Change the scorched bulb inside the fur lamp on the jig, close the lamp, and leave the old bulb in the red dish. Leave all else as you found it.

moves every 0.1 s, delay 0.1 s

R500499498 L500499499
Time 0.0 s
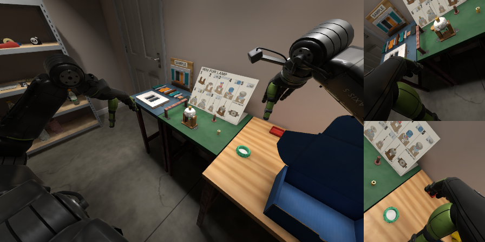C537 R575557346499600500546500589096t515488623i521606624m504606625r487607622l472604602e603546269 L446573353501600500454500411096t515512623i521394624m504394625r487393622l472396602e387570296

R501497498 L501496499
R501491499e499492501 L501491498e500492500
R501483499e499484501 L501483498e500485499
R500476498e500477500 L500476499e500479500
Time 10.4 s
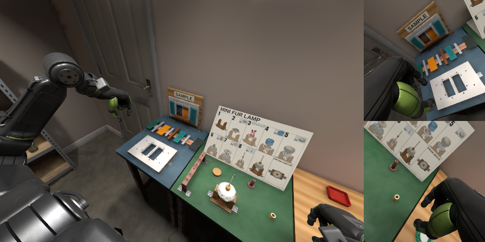C537 R596616277500600500540500592015t515526624i515567626m506544574r490540566l479539559e629566190 L446573353501600499454500411017t515475624i515432625m506456575r490460566l479461559e387570296

L501499499
L502500499
L503503499499502499500
L504505499498503498500
L505507500497504497500e503508502
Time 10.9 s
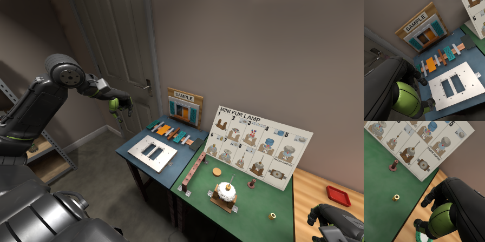C537 R596616277500600500540500592015t515526624i515567626m506544574r490540566l479539559e629566190 L447574353502600498453499412017t515475624i515432625m506456575r490460566l479461559e386570296

L507509500496505496500e505511504
L510511499496506495500e505513503
L514513499495507495500e506512505
L517513499495509494500e508513507
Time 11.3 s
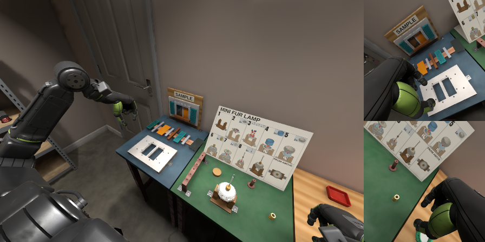C537 R596616277500600500540500592015t515526624i515567626m506544574r490540566l479539559e629566190 L451579353508599492445497416017t515475624i515432625m506456575r490460566l479461559e388575297

L520514498495510493500e510515508
L524514498495511492500e512517509
L529514497495513491500e514516511
L533513496495515491500e516515513
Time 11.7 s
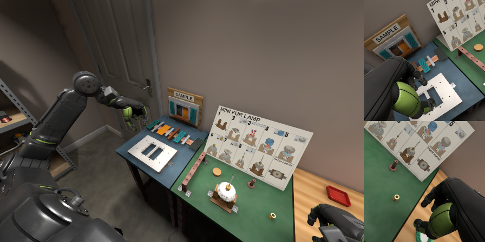C537 R596616277500600500540500592015t515526624i515567626m506544574r490540566l479539559e629566190 L461585352516597482432498427017t515475624i515432625m506456575r490460566l479461559e392581301

L536512494496516491500e519516515
L541509493496517490500
L544507491496517490500e524513518
L547505489497518491500e525509519
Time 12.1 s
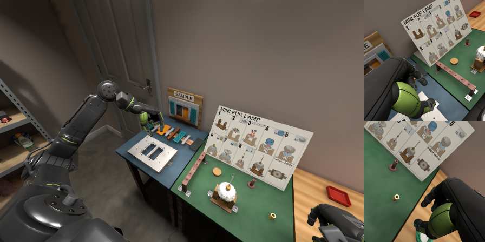C537 R596616277500600500540500592015t515526624i515567626m506544574r490540566l479539559e629566190 L479589349523592470415504447017t515475624i515432625m506456575r490460566l479461559e400587307

L549503486498520491500e527507521
L550500484498520491500e529504522
L550498481499520492500e530500522
L549497479500520493500e531496522
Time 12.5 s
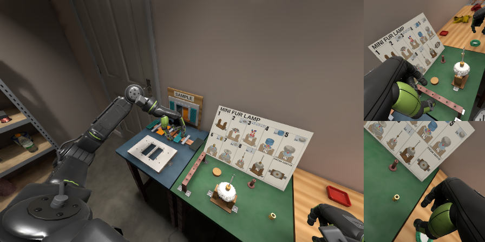C537 R596616277500600500540500592015t515526624i515567626m506544574r490540566l479539559e629566190 L501590342524588459404514474017t515475624i515432625m506456575r490460566l479461559e412590317

L547497477501520494500e532493521
L545496476501519496500e532489521
L542496475502518497500e532485520
L538497474503517498500e531482518
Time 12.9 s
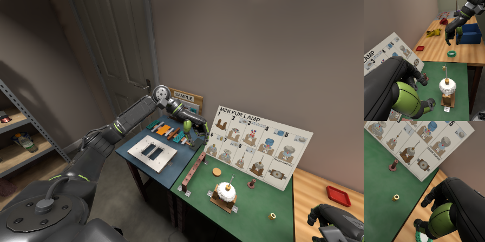C537 R596616277500600500540500592015t515526624i515567626m506544574r490540566l479539559e629566190 L521589332516587454402521505017t515475624i515432625m506456575r490460566l479461559e427587327

L534498475504517499500e530479516
L530499477504516500500e529477514
L526500479504514501500e527476512
L522502481505512502500e525474510
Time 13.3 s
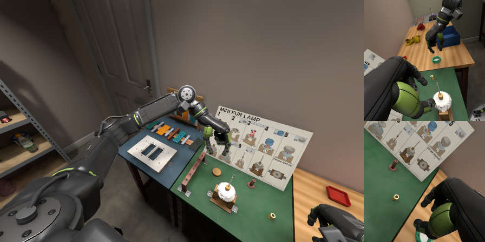C537 R596617277500600500540500592015t515526624i515567626m506544574r490540566l479539559e629566190 L535589321505590456407520531017t515475624i515432625m506456575r490460566l479461559e440578334

L519503483506511502500e524474508
L516503486506509502500e520477505
L512505489506508503500e520476504
L509504493506507503500e518476503
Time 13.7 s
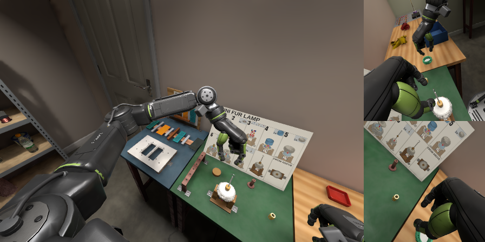C537 R596616277500600500540500592015t515526624i515567626m506544574r490540566l479539559e629566190 L543591314494593465413513547017t515475624i515432625m506456575r490460566l479461559e451567338

Re500500501 L507505495505505503500e515480501
L505503496505504502500e512481501
L503502498505504502500e511484500
Re500500501 L502504499504503502500e509488499
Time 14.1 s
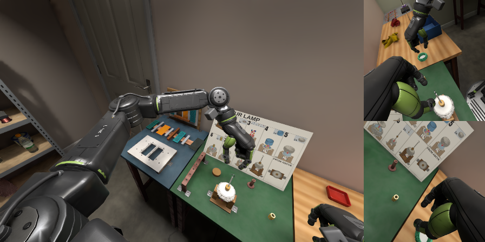C537 R596616277500600500540500592014t515526624i515567626m506544574r490540566l479539559e629566190 L546594313487595473416504555017t515475624i515432625m506456575r490460566l479461559e457557338

L502502500503502501500e506488499
R499499499 L500501500502501501500
hold
hold
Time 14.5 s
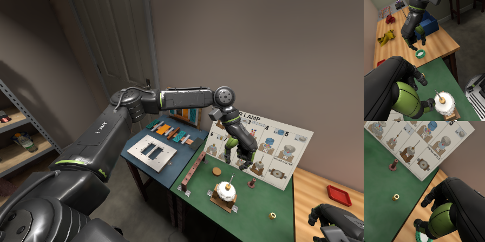C537 R596615277500600500540500592014t515526624i515567626m506544574r490540566l479539559e628566190 L547594313484596477418500557017t515475624i515432625m506456575r490460566l479461559e460551338

hold
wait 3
L497499499
hold
hold
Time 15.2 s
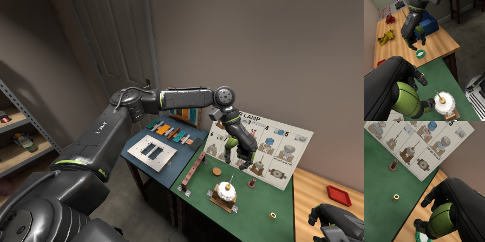C537 R596616277499600500540500592014t515526624i515567626m506544574r490540566l479539559e629566190 L546594313484596477418500557017t515475624i515432625m506456575r490460566l479461559e460551338

hold
L499501499
L499502497
L499504495
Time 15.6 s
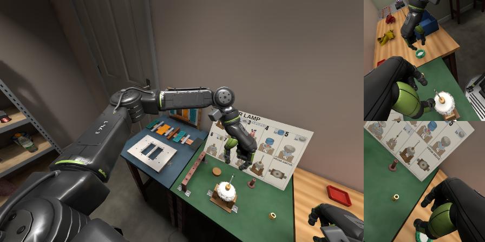C537 R596616277500600500540500592014t515526624i515567626m506544574r490540566l479539559e629566189 L546595313484596477418500557017t515475624i515432625m506456575r490460566l479461559e460552338

L499507493
L499512493
L499517494
L499522496
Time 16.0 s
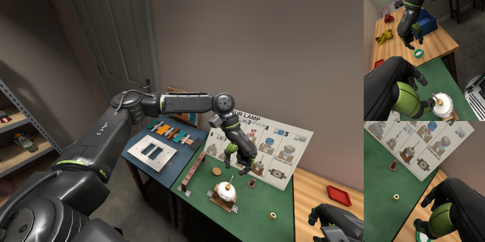C537 R596616277500600500540500592014t515526624i515567626m506544574r490540566l479539559e629566190 L547599310484596477418500557017t515475624i515432625m506456575r490460566l479461559e460553338

L499525497e501509500
L498527498
L498527499501500500500
L498524500
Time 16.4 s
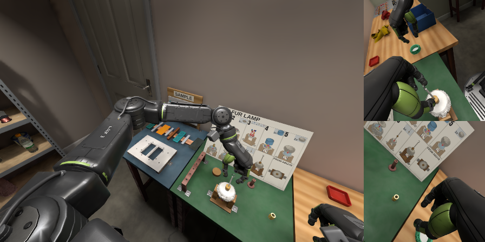C537 R596616277500600500540500592014t515526624i515567626m506544574r490540566l479539559e629566190 L547611309484596477418500557017t515475624i515432625m506456575r490460566l479461559e460558338

L499519500
L499513500
L499508500
hold
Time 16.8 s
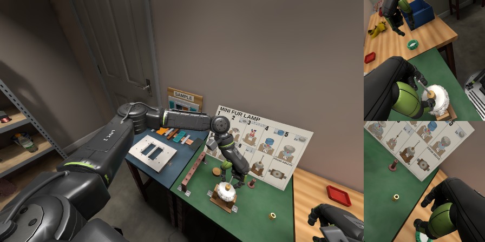C537 R596616277499600500540500592014t515526624i515567626m506544574r490540566l479539559e629566190 L547619309484596478418500557017t515475624i515432625m506456575r490460566l479461559e461563338

L498500500
hold
hold
L499498498500506500500
L500498498499514500500
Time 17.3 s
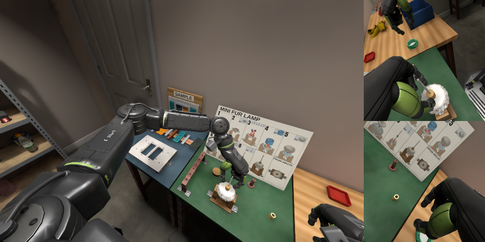C537 R596616277500600500540500592014t515526624i515567626m506544574r490540566l479539559e629566190 L547619309484596478418500557017t515475624i515432625m506456575r490460566l479461559e460564338

L501499497500526500500e530504495
L501499497500538500500
L501499497500546500500e552499487
L500500496500551500500
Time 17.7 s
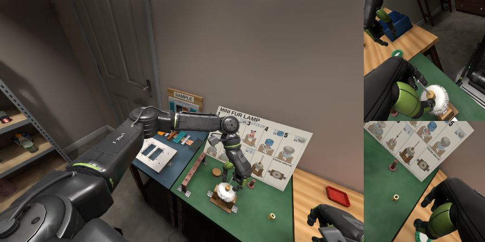C537 R596617277500600500540500592014t515526624i515567626m506544574r490540566l479539559e629566189 L547620309477596485445500584017t515475624i515432625m506456575r490460566l479461559e473567336

L499498495500553500500
L498498495500554500500e547492476
L497499496501554499500e542491477
L497498497501554499500e533491479
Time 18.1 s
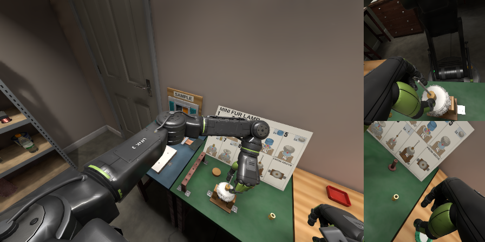C537 R596616277500600500540500592014t515526624i515567626m506544574r490540566l479539559e628566190 L547619308473596505521501598017t515475624i515432625m506456575r490460566l479461559e494564327

L496499498500554500500
L496499498501555500500e519485487
L497498498501554500500e510481492
L496499498500553500500
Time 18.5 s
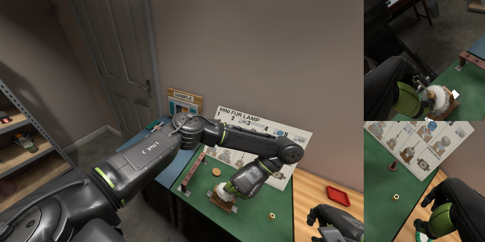C537 R596617277499600500540500592014t515526624i515567626m506544574r490540566l479539559e628566190 L546620308486596524586500551017t515475624i515432625m506456575r490460566l479461559e505560320

L496499499500551500500
L496499500500546500500e494493505
L497499500500534500500e494499505
L497500500500521500500
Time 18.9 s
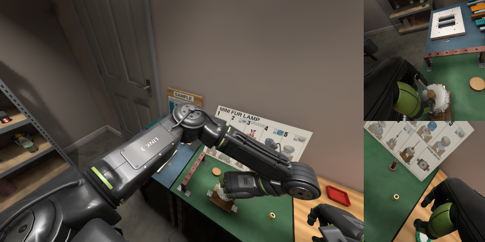C537 R596616277500600500540500592014t515526624i515567626m506544574r490540566l479539559e628566190 L546619309507596527597500476017t515475624i515432625m506456575r490460566l479461559e504555321

L498500500500510500500
hold
hold
hold
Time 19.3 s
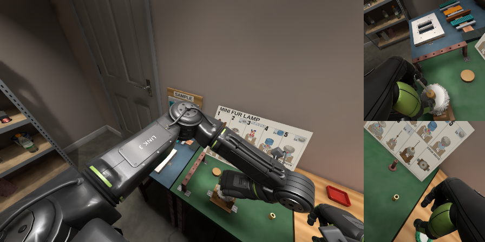C537 R596616277500600500540500592014t515526624i515567626m506544574r490540566l479539559e628566190 L546620309512596525590500457017t515475624i515432625m506456575r490460566l479461559e502554323

L498501500
L498504500e500509501
L498507500e500513500
L498509501500500500500e500510500
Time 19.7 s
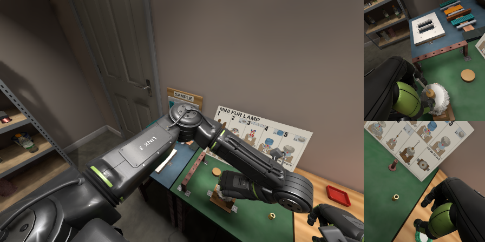C537 R596616277500600500540500592014t515526624i515567626m506544574r490540566l479539559e628566190 L546621309512596525591500458017t515475624i515432625m506456575r490460566l479461559e502556323

L499508500e501507499
L499505500
L499502500500500500500
hold
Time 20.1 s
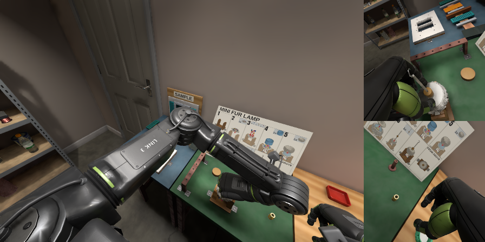C537 R596616277500600500540500592014t515526624i515567626m506544574r490540566l479539559e628566190 L546624309512596525591500458017t515475624i515432625m506456575r490460566l479461559e502559323

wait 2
L498499499t500495500i500505500
hold
Lt500495500i500505500
Lt500496500i500505500
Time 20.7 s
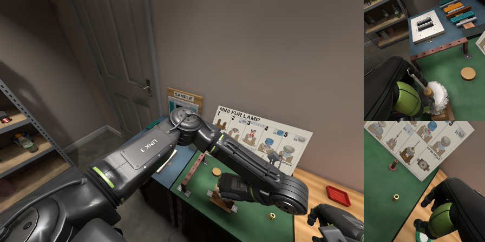C537 R596616277500600500540500592014t515526624i515567626m506544574r490540566l479539559e628566190 L546624309512596525591500458012t515472624i515435626m506456575r490460566l479461559e502559323

L498500500t500496500i501505500
L498501499t500496500i501505500
L499501499500495500500t500499500i500502500
L500500499500487500500t501494498i501506498m500500499r500500499
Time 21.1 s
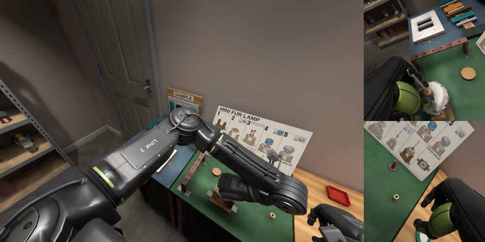C537 R596616277500600500540500592014t515526624i515567626m506544574r490540566l479539559e628566190 L546625309512596525591500458006t515469625i516439626m506456575r490460566l479461559e502559323

L500500499500477500500t501489497i502511496m500500497r500500497l500500497e509503493
L501500499500467500500t501486496i502514495l501500497e510501492
L501500500500461500500t502487496m500500497r500500497e508502493
L501500499500459500500t504491498i501510497m500500497r500500497l501499498
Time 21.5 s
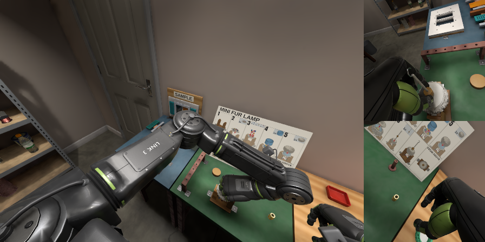C537 R596617277500600500540500592014t515526624i515567626m506544574r490540566l479539559e628566190 L546625309502596527599500490005t513468624i516440625m506456572r490460564l479461557e505561321

L501500499500458500500t506489497i501511496m500500497l501499498e500509498
L500500500500457500500i502512496m500500497r500500497l500500498
L500500502500457499500t503486496i502513496m500500497r500500497l500500498
L499500502500457499500m500500497l500500498e487508509
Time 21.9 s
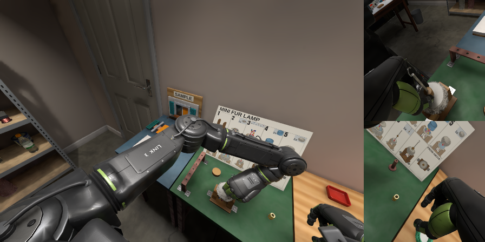C537 R596616277499600500540500592014t515526624i515567626m506544574r490540566l479539559e628566190 L546625309485596524586501551005t515468624i516441625m506456569r490460561l479460555e505564320

L499500502500457500500i502513495m500500497r500499497l500499498
L499500503500457500500m500500497l500499498
L498500503500458500500e473507516
L498500503501458500500m500499497r500499499l500499499
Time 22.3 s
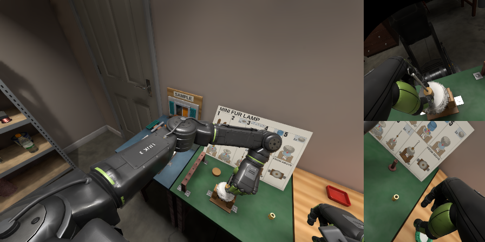C537 R596616277500600500540500592014t515526624i515567626m506544574r490540566l479539559e628566190 L547625309474596510537500593005t515468624i516441625m506456565r490459558l478459552e498568324

L498500503501457500500e462505518
L497500503500457499500
L496500503500458499500r499499499e455502517
L496500502500459499500e454500514
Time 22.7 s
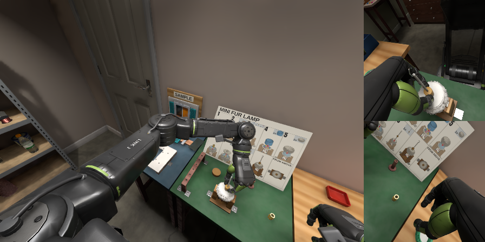C537 R596617277499600500540500592014t515526624i515567626m506544574r490540566l479539559e628566190 L547625309473596493473500596005t515468624i516440625m507455563r490459557l478458551e482570332

L496500502501461500500e456500510
L496500502501464500500e460498507
L497500501501468499500e465495505
L497500501501471499500
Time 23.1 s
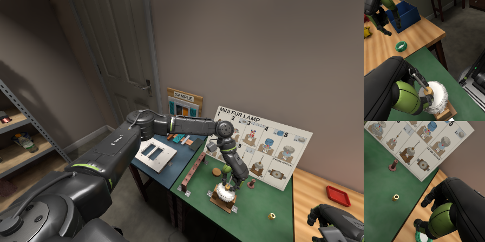C537 R596617277500600500540500592014t515526624i515567626m506544574r490540566l479539559e629566190 L547625309481596479424499565005t515467624i516440625m507455562r490458556l478458551e464570337

L496500500500474499500
L496500500500477499500e480488502
L497500500501480500500e488488501
L497500500501482500500
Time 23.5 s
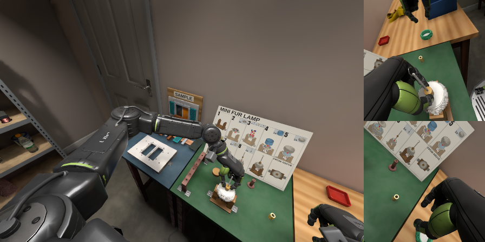C537 R596616277500600500540500592014t515526624i515567626m506544574r490540566l479539559e629566190 L547625309492596473405500530005t515467624i516440625m507455562r490458556l478458551e453565338

L498500500500484500500
L498500500500485500500t503491497i501510497r500499499e493488501
L498500499500485500500t503489497i501511497
L498500499500486500500t502488496i501512496r500499500
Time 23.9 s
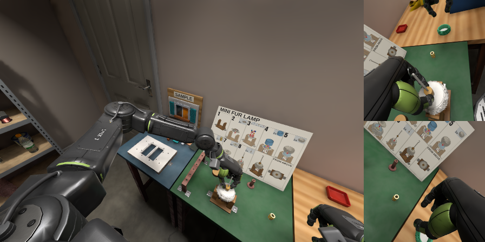C537 R596617277500600500540500592014t515526624i515567626m506544574r490540566l479539559e629566190 L547625310498596472400500505005t516467624i516440625m507455562r490458556l478458551e450561338

L498500499500486500500t502486496i502514496
L498500499501486500500
L498500499501486500500
L498500499500486500500
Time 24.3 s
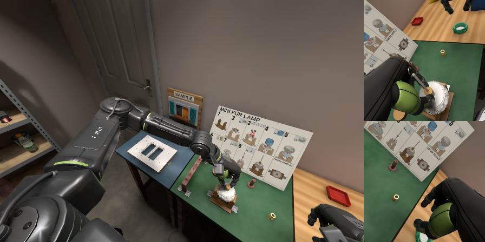C537 R596616277500600500540500592014t515526624i515567626m506544574r490540566l479539559e629566190 L547625309505596473401500484005t516468624i516441625m507455562r490457556l478458551e448559338

L497501499500486500500
L498501499500486501500
L498501499500485501500
L498501499500484500500
